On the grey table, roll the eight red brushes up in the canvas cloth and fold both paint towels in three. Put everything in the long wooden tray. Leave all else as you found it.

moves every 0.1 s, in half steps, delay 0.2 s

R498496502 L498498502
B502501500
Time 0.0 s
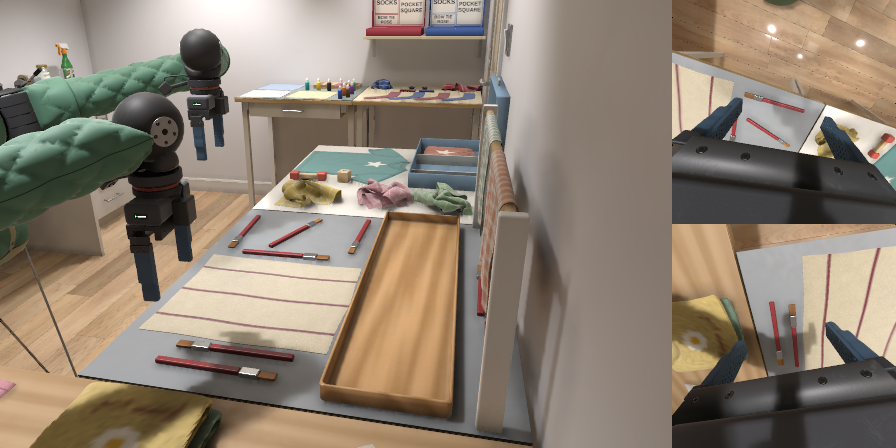C523 R441591426500600500511500599110e347561346 L430577550500600501512499599110e399541670

B506503500
B511506500
B517509500
B523512500
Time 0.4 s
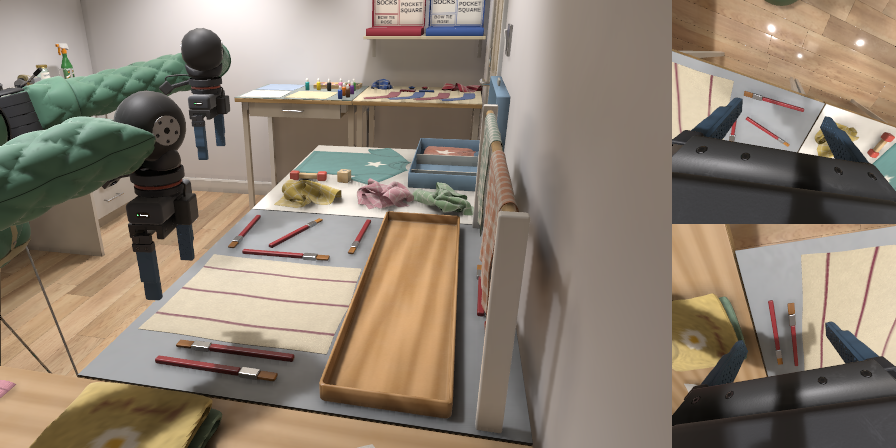C523 R443591427500600500511500599110e349561347 L432576551500600501512499599110e402541671

B528514500
B531516500
B533517500
B535518500
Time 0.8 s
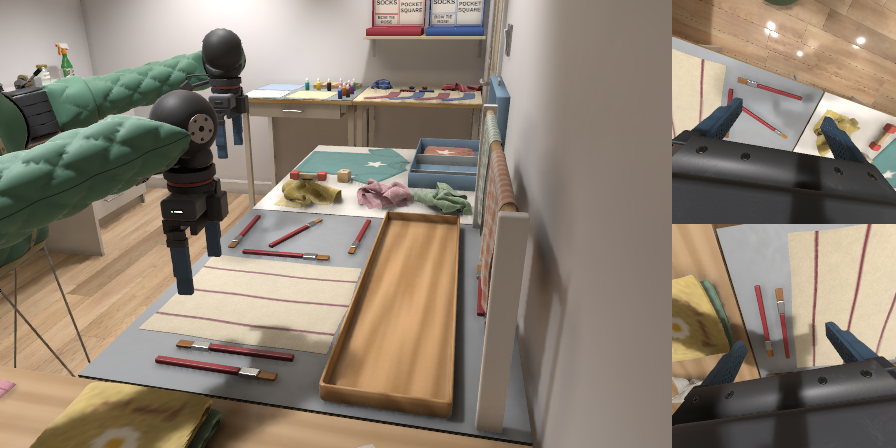C523 R454591432500600500511500599110e361561351 L444577555500600501512499599110e413541675

B536519501
B534518501
B533517500
B530515500
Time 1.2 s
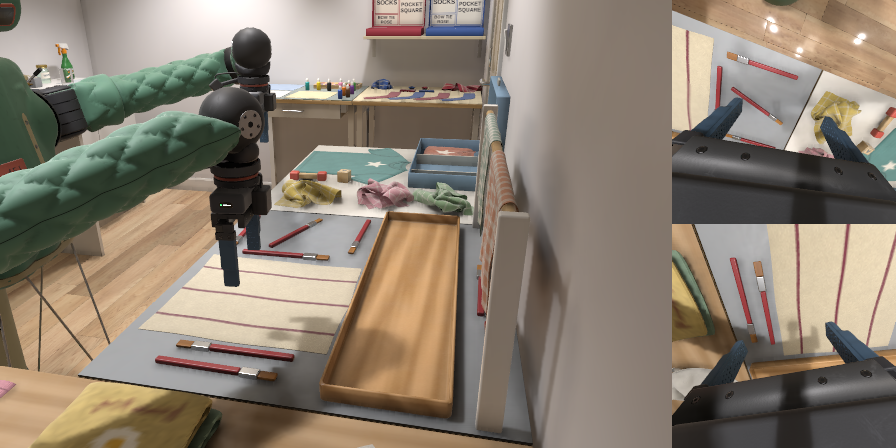C523 R471591438500600500511500599110e376561357 L461577562500600501511499599110e428541681

B526513500
R496496500 B522511500
B517509500
B510505500
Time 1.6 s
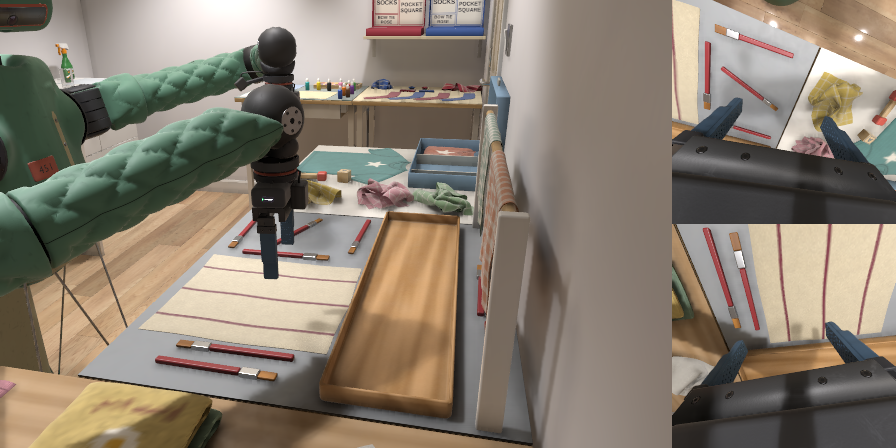C523 R481591442500600500511500599110e387561361 L471577565500600501512499599110e439541685

hold
hold
hold
hold
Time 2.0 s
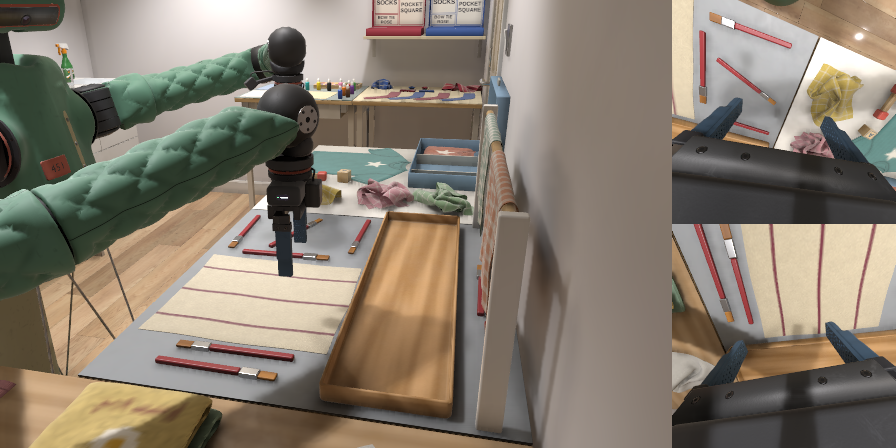C523 R483591443500600500511500599110e390561362 L473576566500600501512499599110e442541687

hold
hold
hold
hold
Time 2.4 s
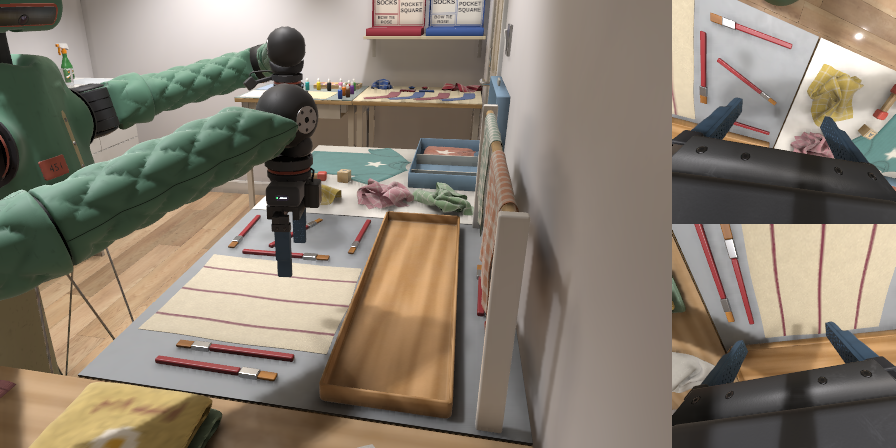C523 R484591443500600500511500599110e390561362 L473577566500600501512499599110e442541686

L498498502
R498498502
Re510500506 Le506504494
Re508498504 Le506500496
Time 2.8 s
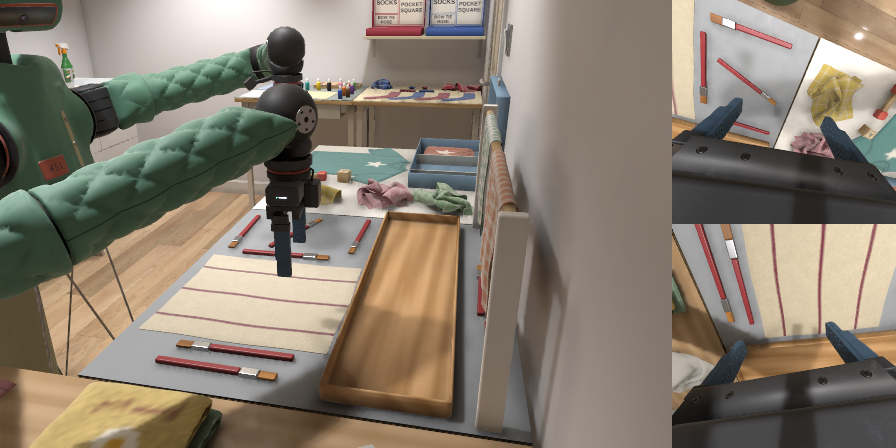C523 R483591443500600500511500599110e390561362 L473577566500600501512499599110e442541686

hold
R498498502e506492504 Le504494498
Re506488504 Le504492498
Re506482504 L498498502e506488498
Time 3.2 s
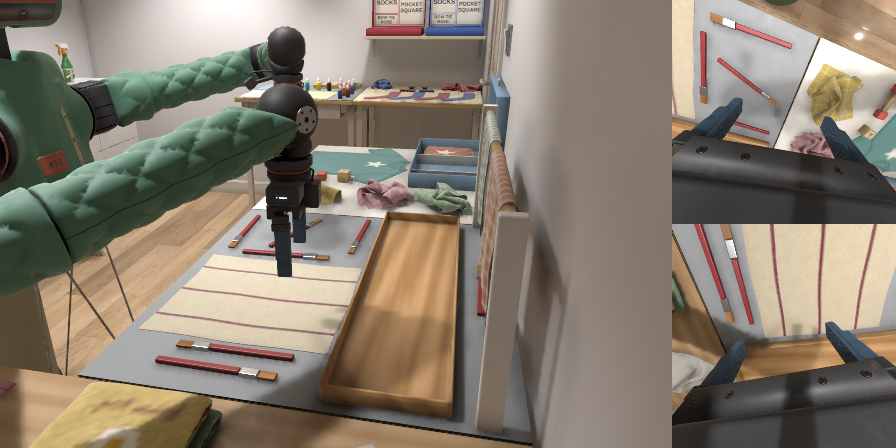C523 R483591443500600500511500599110e390560362 L473577566500600501512499599110e442540687

Re506486504 Le506490498
Re506482504 Le506488496
R498500502e506482504 Le504486498
Re506480504 Le506484498
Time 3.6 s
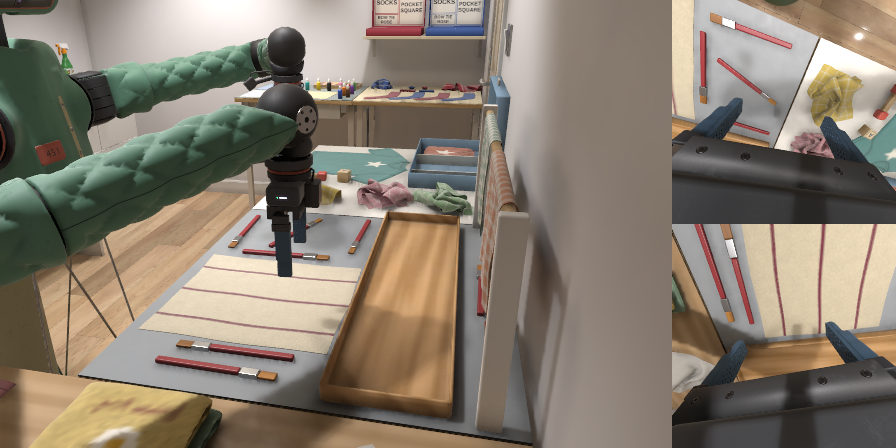C523 R483591443500600500511500599110e389556361 L473577566500600501512499599110e442536687

Re506478504 Le506482498
Re506474504 Le506480498
Re506474504 Le506480496
Re506474504 Le506480496
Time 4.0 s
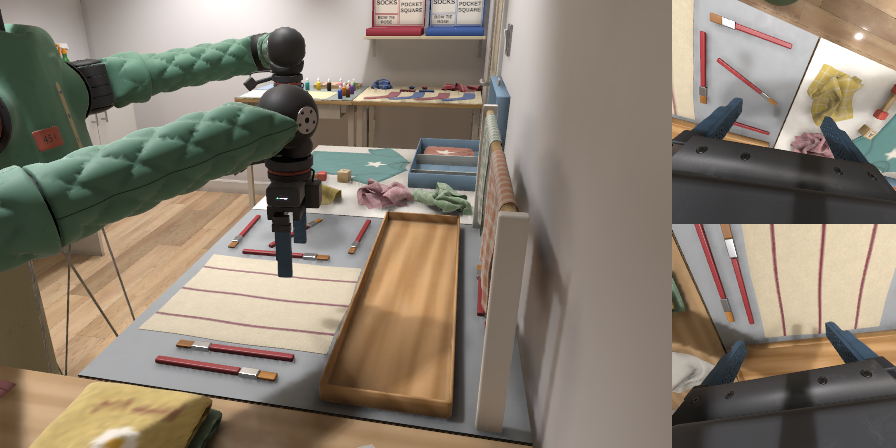C523 R484591443500600500511500599110e388550361 L473577566500600501512499599110e442531688

Re506474504 Le506480496
Re506472506 Le506478496
Re508472506 Le506478496
Re508472506 Le506478496
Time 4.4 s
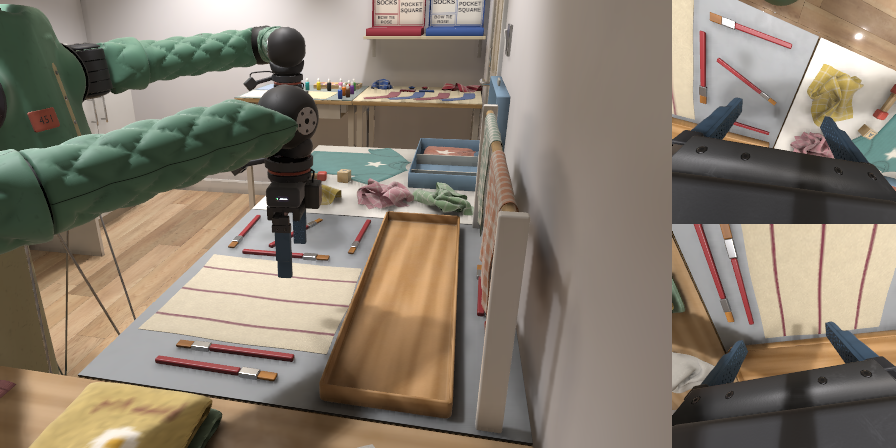C523 R484591443500600500511500599110e387544361 L473577566500600501512499599110e442526688

Re508474506 Le506480496
Re508474506 Le506478494
Re508476506 Le506478494
Re508478506 Le506480496
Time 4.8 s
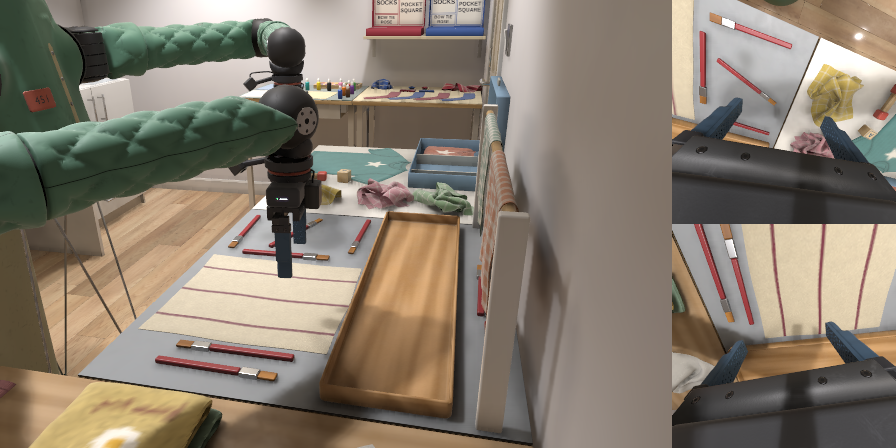C523 R484591443500600500511500599110e387537361 L473577566500600501512499599110e443521688

R498496502e510478508 Le506484494
Re510478508 Le506484494
Re510482508 Le506486494
R498496502e510484508 Le506488494
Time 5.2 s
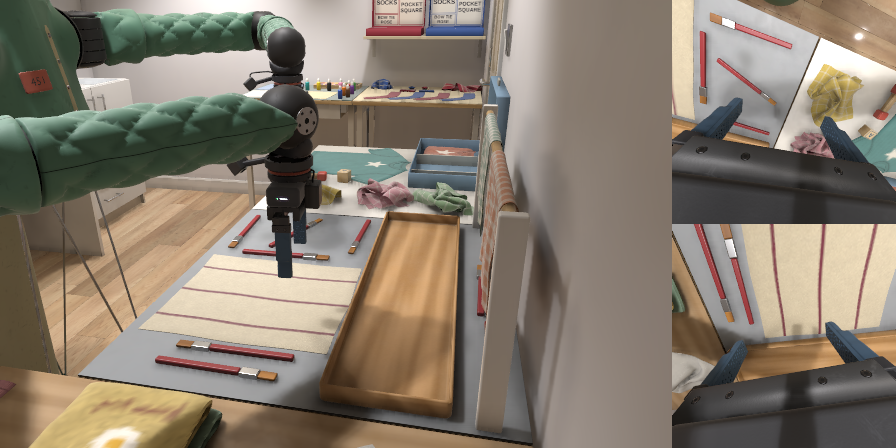C523 R484591443500600500511500599110e387532361 L473577566500600501512499599110e443516688

Re512486508
Re512486508 Le506490494
Re512492508 Le506492494
R498494502e510492508 L498494502e506490494
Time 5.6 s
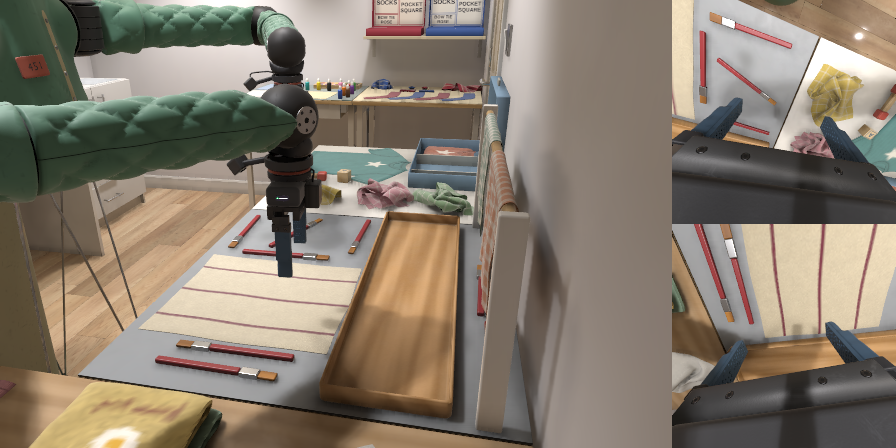C523 R484591443500600500511500599110e387528361 L473577566500600501512499599110e443513688

Re510498508 Le508496496
hold
hold
hold
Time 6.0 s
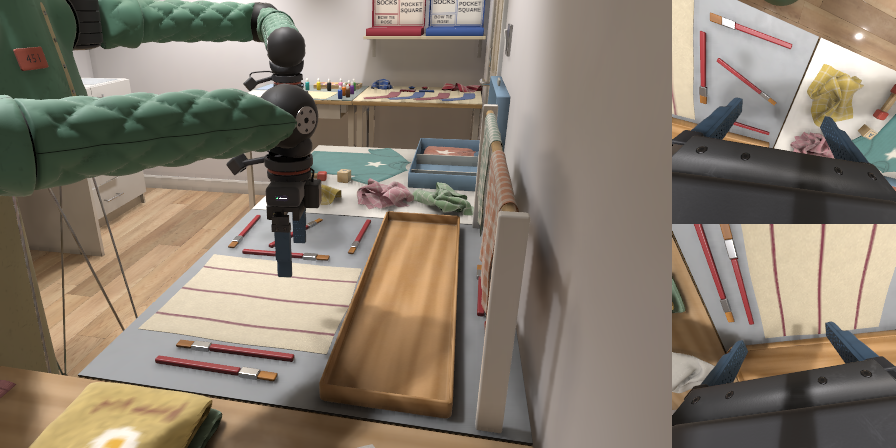C523 R483591443500600500511500599110e387526361 L473577566500600501512499599110e443511688

hold
R490498494 L498500492498500500497
R478504488500502500491 L496504482498500500490
R464512476500504500500 L496510466
R452520468500504500483 L496516452500502498490
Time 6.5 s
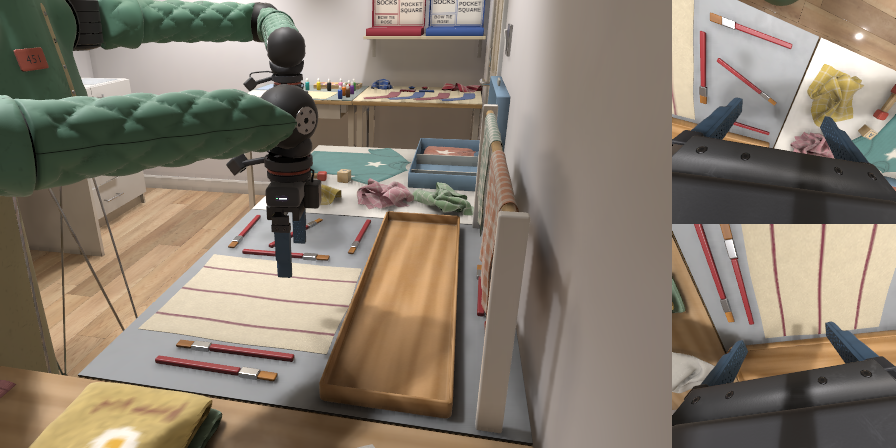C523 R482591442500600500512500599110e384526360 L473577565500600500512500599100e444512687

R442526458500504500500 L496524438500504500500
R434532452500506500492 L496530426500504500488
R434536452500506500500 L496536420500504500500e550524420
R438540454500506500493 L496538416500506498487e550524412
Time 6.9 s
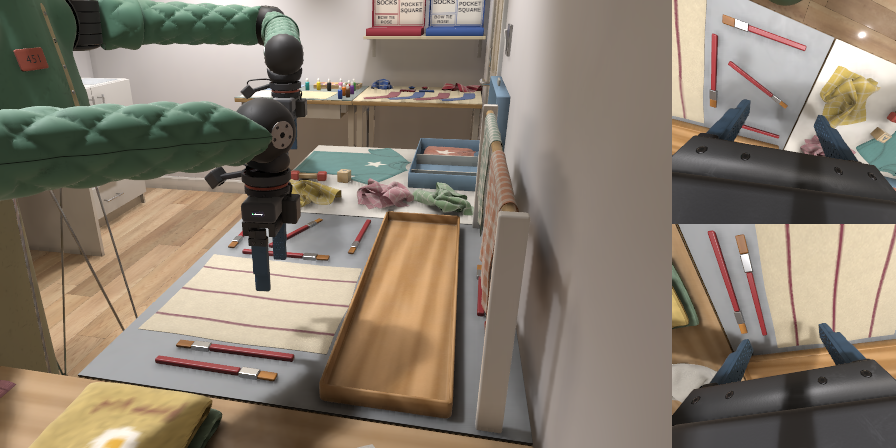C523 R473597435500600500515500599085e372526355 L473582554500600500513500599081e452515676

R448542460498506500500 L498542416e546530410
R456546466500506500495 L496546416498504500489e540538412
R470554472500506500500 L498544420498504500500e534536418
R480558478 L498546426498504500491e530532418
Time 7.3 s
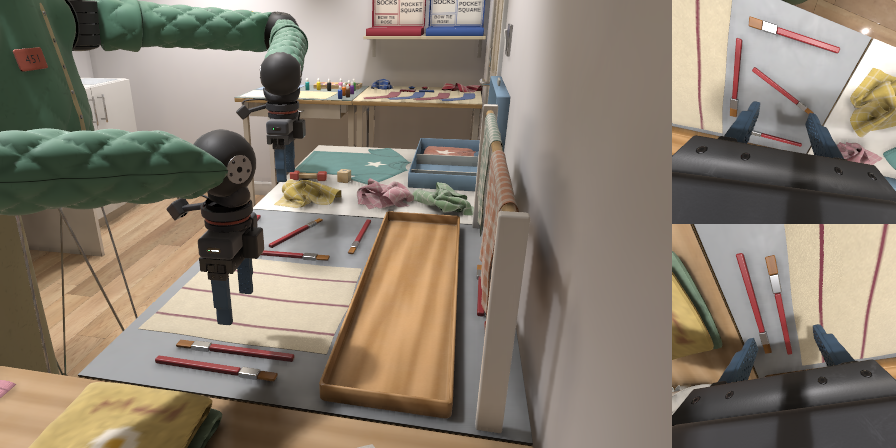C523 R461606425500600500519500598073e360526351 L472591536500600501516499599056e461521659

R490540490 L498548434498504500500e524536424
L498546446500504498492
L498554454500504498500
L498562460498504500495
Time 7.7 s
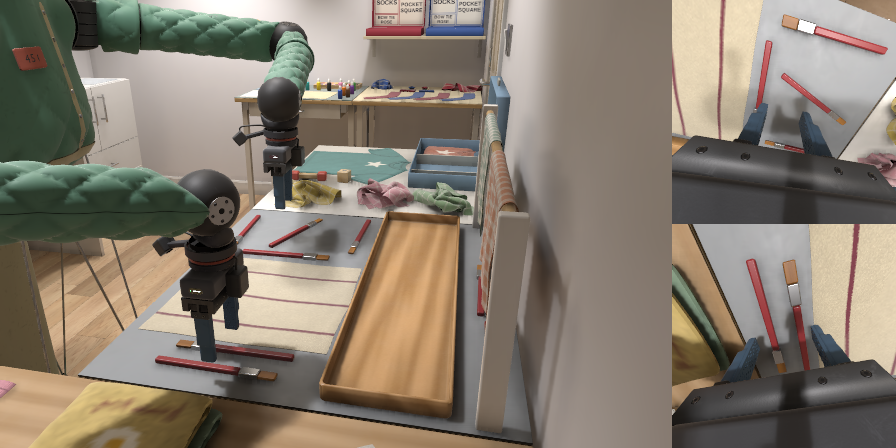C523 R458616421500600500521500598073e358527351 L473601521499600500519500598037e466527644

R498496502500502500500 L500560470
R498496502 L502548480
L500526490500502498500
hold
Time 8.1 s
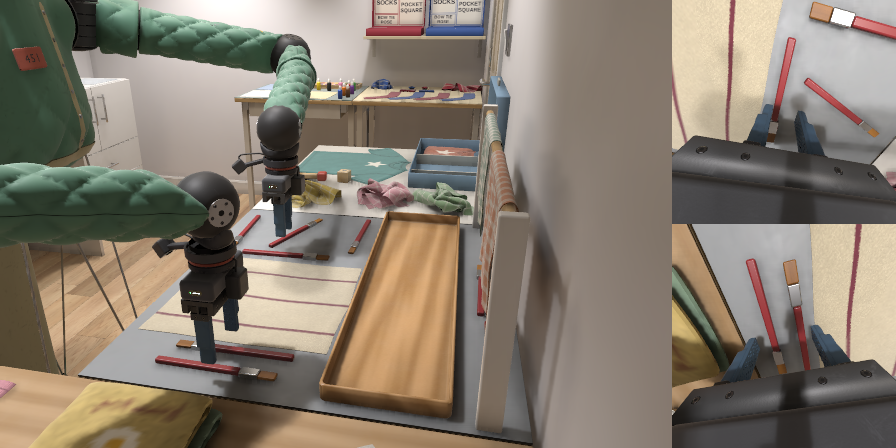C523 R458616421500600500522500598073e358527351 L473613513499600500521500598032e467534637

hold
hold
hold
hold
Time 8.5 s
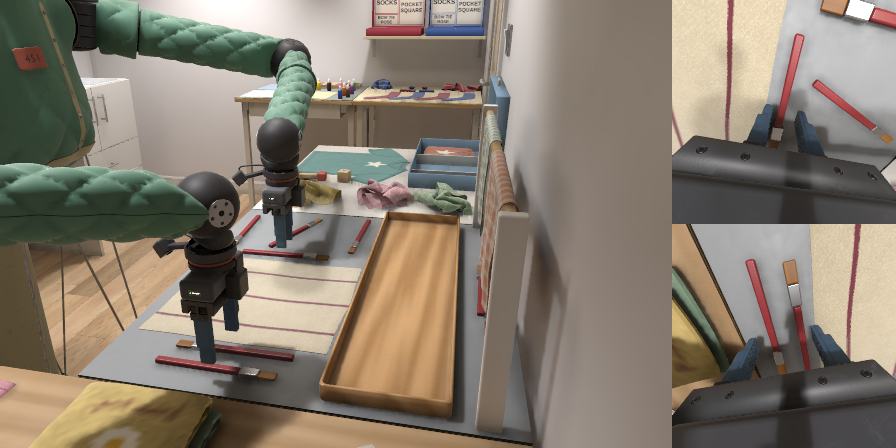C523 R458616421500600500522500598073e358527351 L473616512500600500522500598032e467535636

R498496504 L498496502
R498494504 L498494504
hold
hold
hold
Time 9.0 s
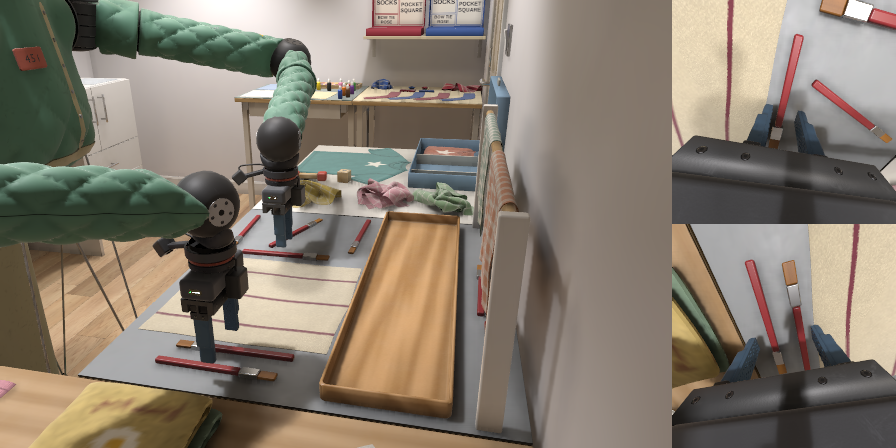C523 R458615421500600500522500598073e358527351 L473615512500600500522500598032e467534636

R498502502 L498504502
R498510502498498498500 L498512500500498500500
R500516502 L498518502
R500518502 L498520502500500500497
R500518502 L500520504
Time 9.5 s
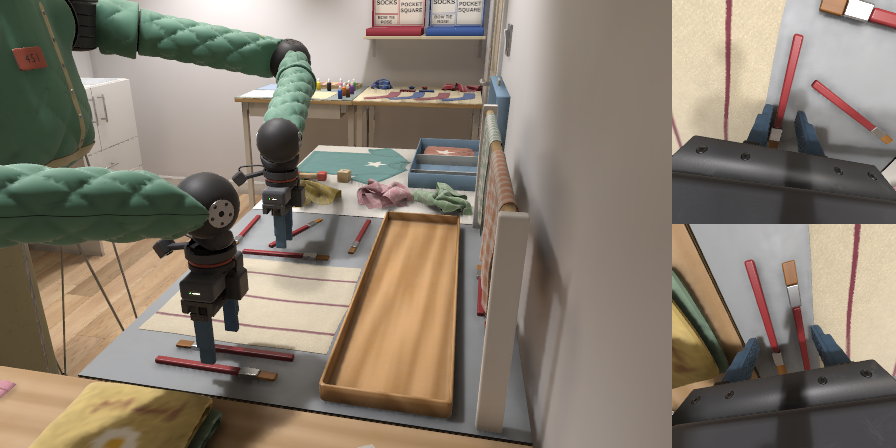C523 R457617421500600500521500598073e358528351 L473617512500600500521500598032e467536636

R498520502500500500497 L500520502498500500496
R498516502 L500516504
R498510502 L500510504
L500504502
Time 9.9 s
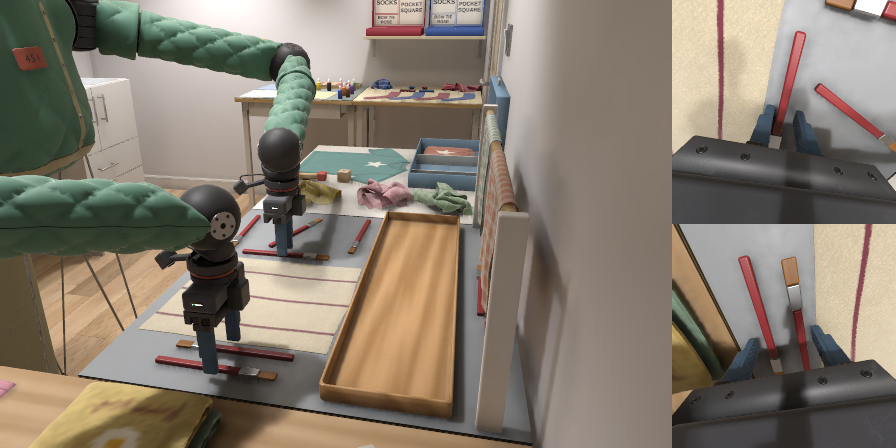C523 R458622421500600500521500598070e359529351 L473622513500600500521500598028e466538636

hold
hold
R498496502500500500496 L498496502500500500496
hold
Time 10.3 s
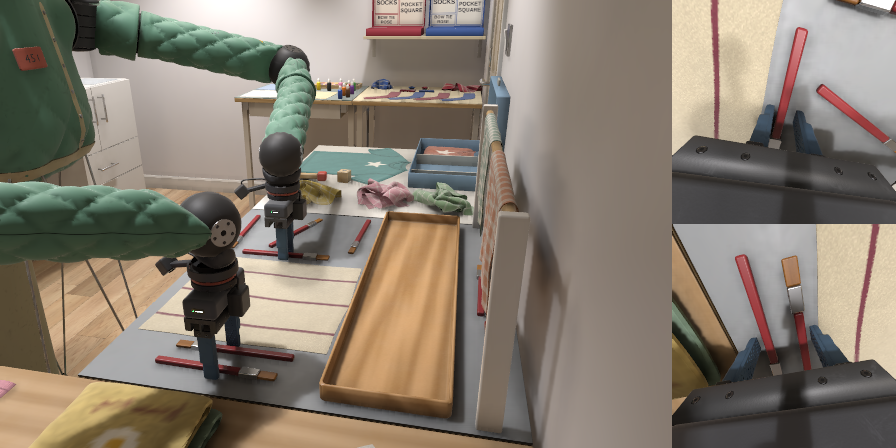C523 R458623421500600500521500598070e359530351 L473623513500600500521500598028e466539636

hold
R498496502500500500496 L498498502500500500496
hold
R498498502500500500496 L498498502500500500496
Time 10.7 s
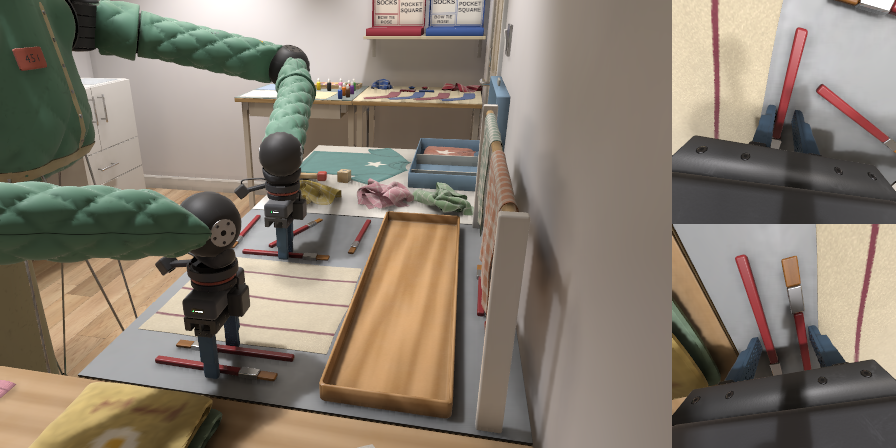C523 R458623421500600500521500598062e359530351 L473623513500600500521500598020e466539636

hold
R498496502500500500496 L498496502500500500496
hold
R500496502500500500496 L498496502500500500497
